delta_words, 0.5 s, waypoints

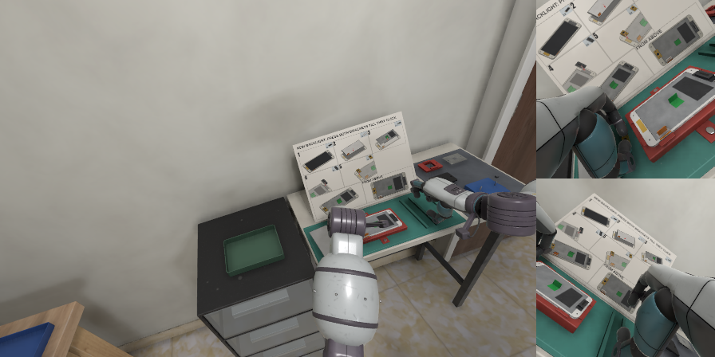R 370 660 566, -9 90 43, -29 -44 85, 27, tips 25 25 134, 25 91 135, 9 54 93. L 106 726 538, 2 100 4, 8 4 -100, 2, tips 24 -40 133, 27 -70 136, 9 -55 81. Camera 729, -13 61 78, 98 21 0

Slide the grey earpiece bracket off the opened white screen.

R left 36 down 1 away 2 tipnear 11 tipright 2 open 1t500500500i500500499m500500501 L left 16 up 49 near 12 tipaway 8 cw 2 tipleft 2 open 8t500505500i499492500m500500507
